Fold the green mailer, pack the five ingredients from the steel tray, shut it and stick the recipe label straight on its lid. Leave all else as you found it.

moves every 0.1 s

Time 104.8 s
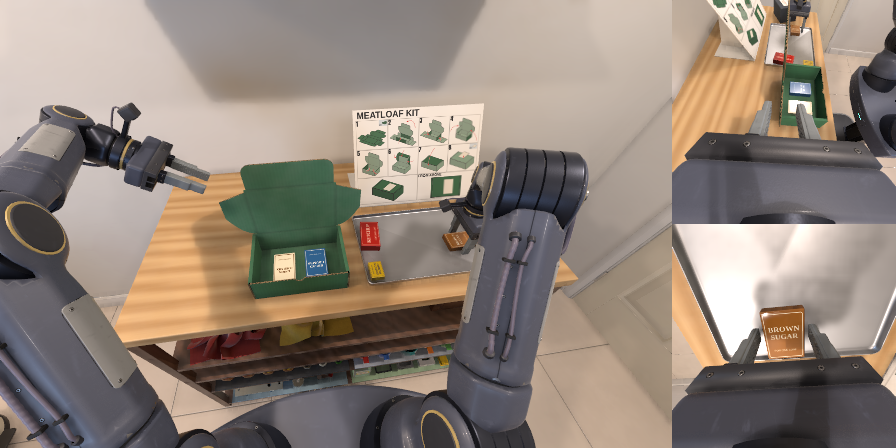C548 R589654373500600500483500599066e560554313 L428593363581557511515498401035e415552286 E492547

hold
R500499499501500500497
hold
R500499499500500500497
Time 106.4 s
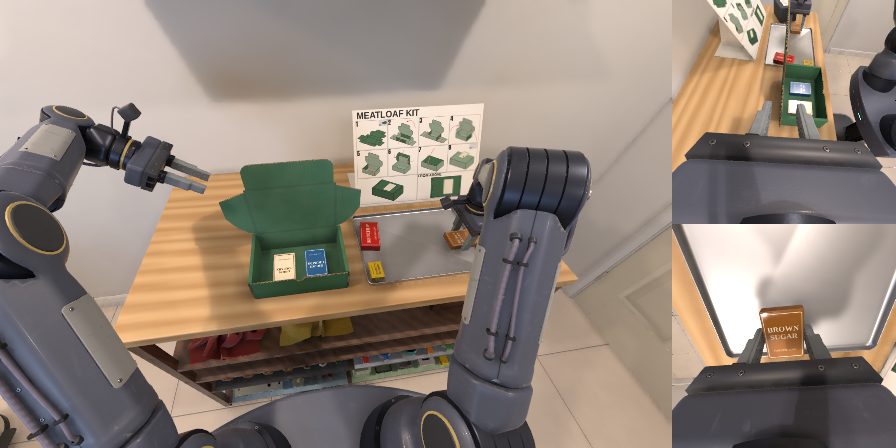C548 R588650373500600500483500599054e559553312 L428593363581557511515498401035e415552286 E492547

R487453496500505500500e491483480
R474455491500512500500e486480476
R458468487500520500500e480480476
R446484484500526500500e475484477
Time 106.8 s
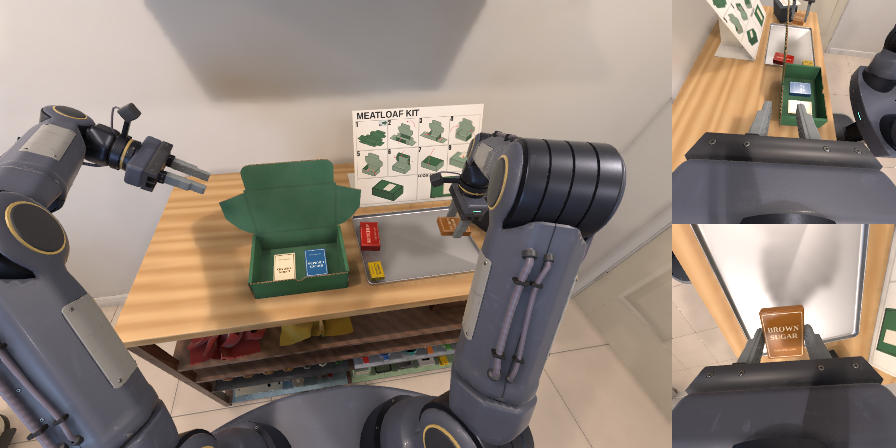C548 R575634369500600501505499600054e554544302 L428593363581557511515498401035e415552286 E492547

R441492482500529500500e472487479
R439494482500529501500e471489480
R441494482499529501500
R442495483499529500500
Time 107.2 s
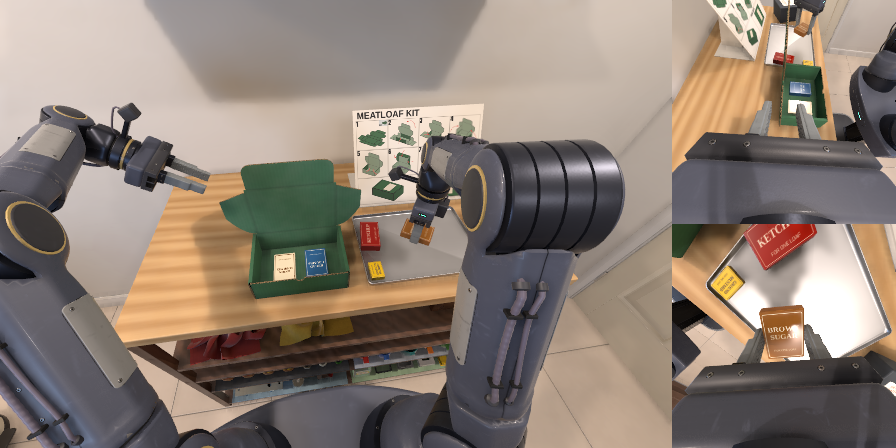C548 R548631361500600501548499588054e542539292 L428593363581557511515498401035e415552286 E492547

R441495484500528500500
R440496485500528501500e464500484
R440497487500529501500
R438498489500530501500
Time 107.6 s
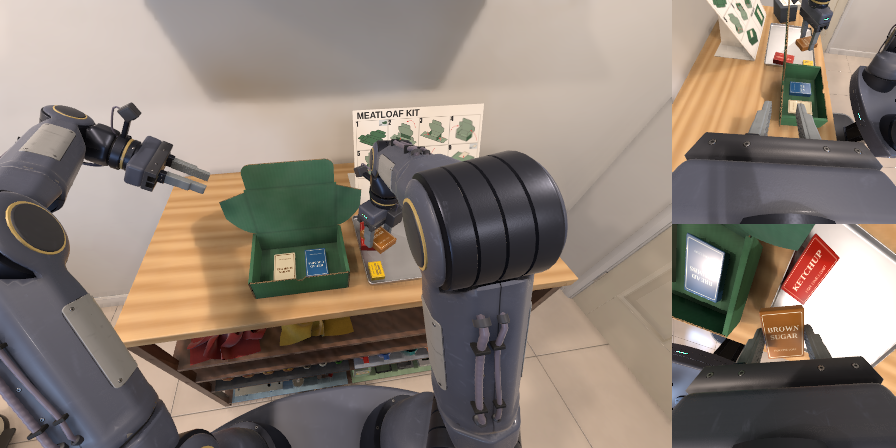C548 R522630355500600501581499559054e527538284 L428593363581557511515498401035e415552286 E492547

R438499491500529501500
R438499493500528501500e457514492
R439499493499526501500e457517493
R441500493500522500500
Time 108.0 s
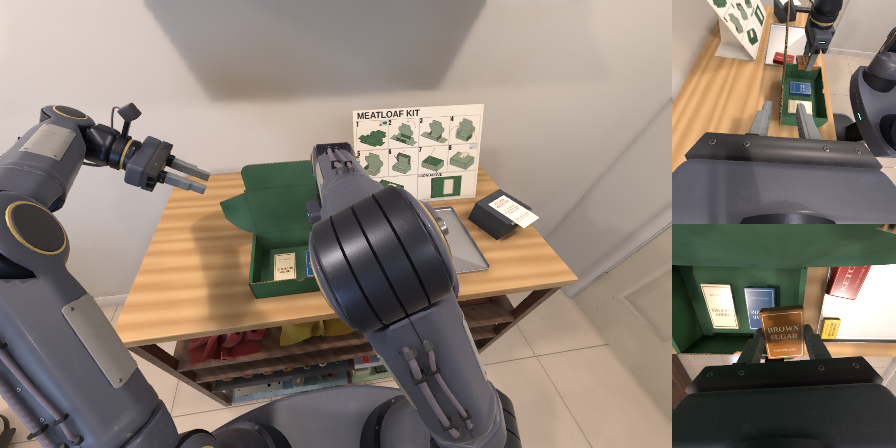C548 R494630352501600500598499522054e509544279 L428593363581557511515498401035e415552286 E492547

R439500493500513500500
R440502493500504501500
R447514494e474520502
R458528495e474523505
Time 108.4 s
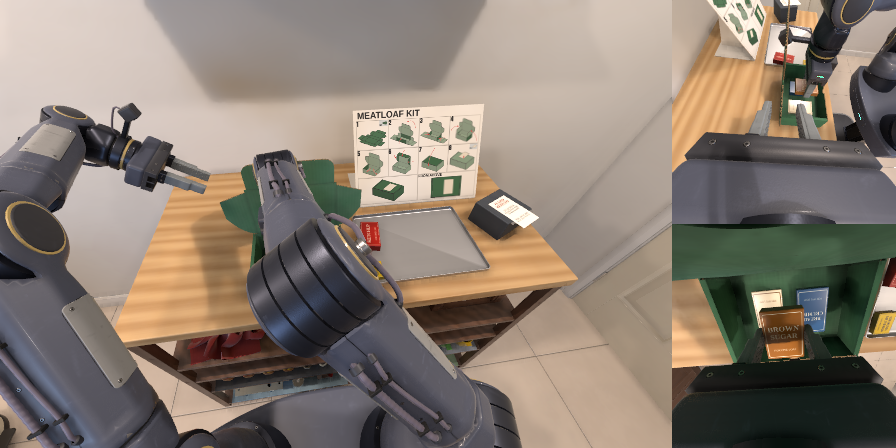C547 R469634349501600500599499515054e496552278 L428593363581557512515498401035e415552286 E492547

R474539497e479521507
R492542499e486517509
R501533500e491512508
R502521500500500501513
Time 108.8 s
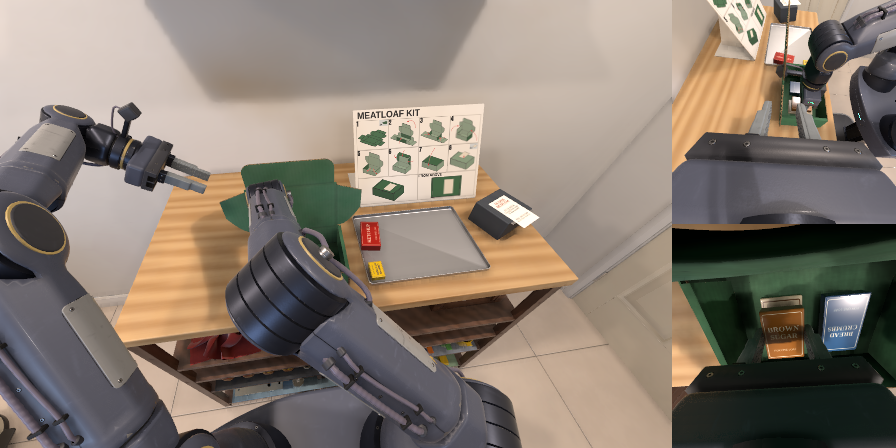C548 R465650349500600500599500515054e489560280 L428593363581557511515498401035e415552286 E492547

R502508500 L501499498
hold
R501499499
hold
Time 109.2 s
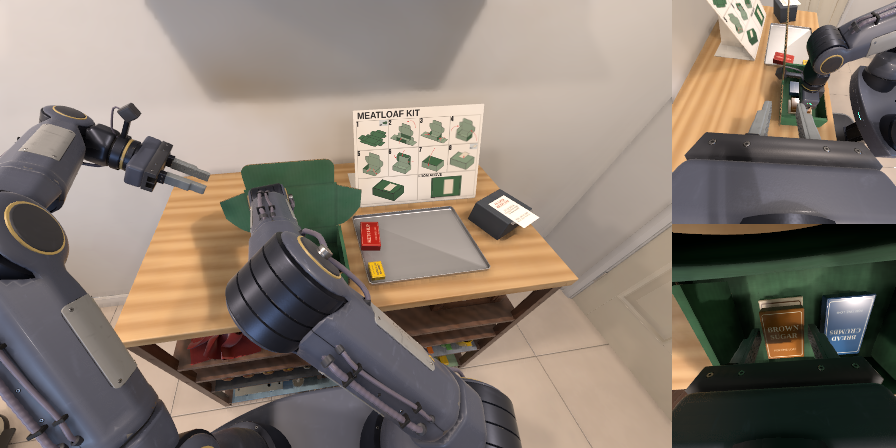C548 R465652349500600500599500515067e488560281 L428593363581557511515498401035e415551286 E492547

hold
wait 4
R502499500 L503499499
hold
hold
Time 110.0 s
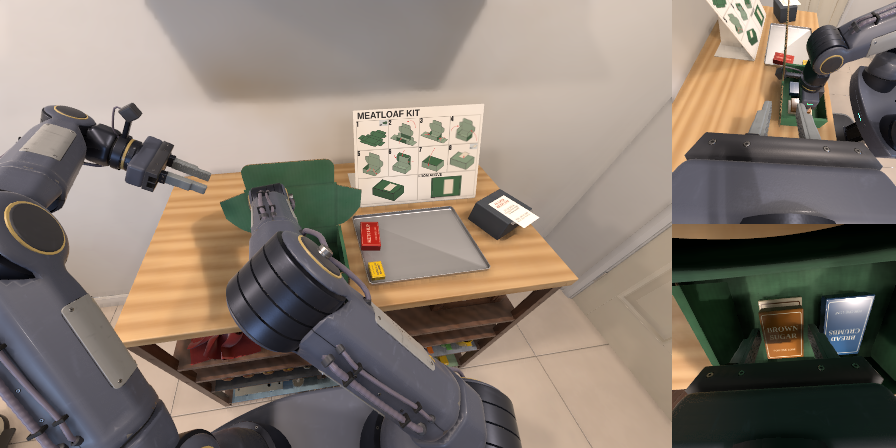C548 R465652349500600500599500515067e488560281 L429593363581557511515498401035e415551286 E492547

hold
R501479499
R504459499
R516450498
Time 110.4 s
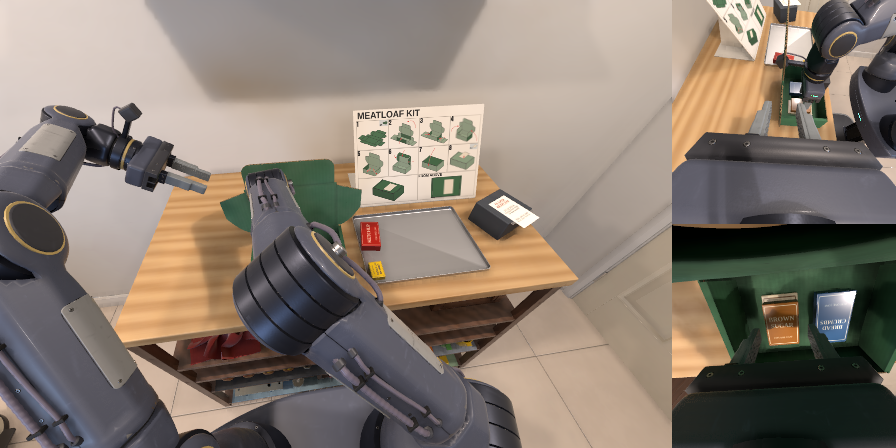C548 R466640349500600500599500515067e491556279 L429593363581557511515498401035e416551286 E492547

R529455498500498500500e521479490
R541470499502489501500
R547489499503480503500
R549498500503473504500
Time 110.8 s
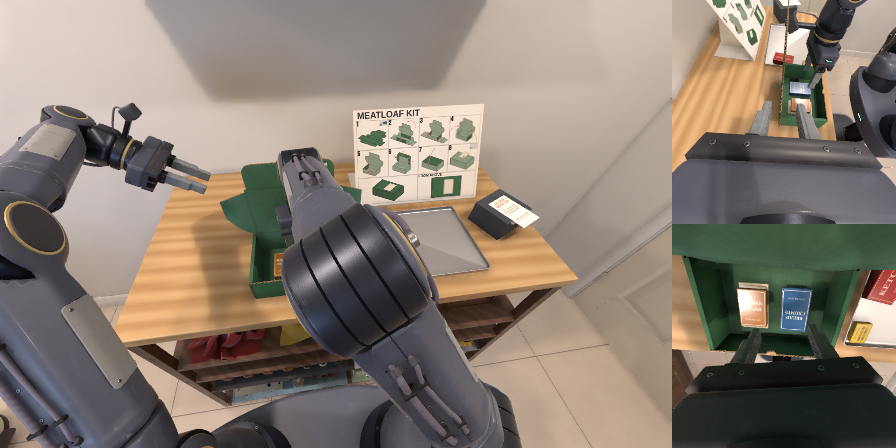C547 R484630349496600503594503535067e504546276 L428593363581557511515498401035e415551286 E492547

R548500500504470504540
R547500499505469504540e543481502
R546499498504469504540 L501499499
R544499500504470504540
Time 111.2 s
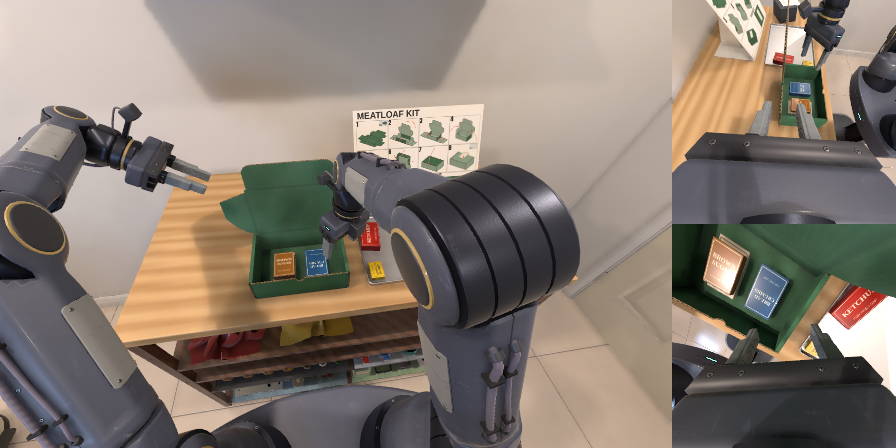C547 R504630349487599505568505574082e524537277 L428593363581557511515498401035e415551286 E492547

R546499502504470504536
R546499503504469504500
R545499505505469504500
R543499509505470504500
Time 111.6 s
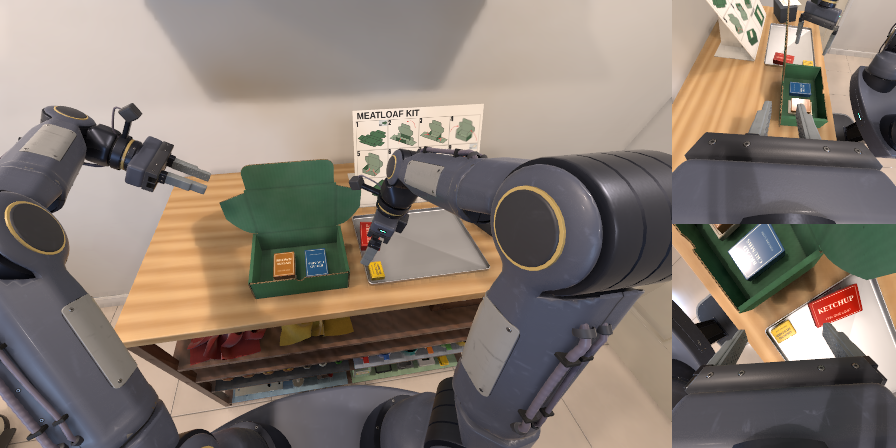C548 R523630352478598504527502596110e544535281 L428593363581557511515498401035e415552286 E492547

R540501516504471504500e518507520
R525507533503480503500e497513536
R509512547502489501500e484520548
R496514549
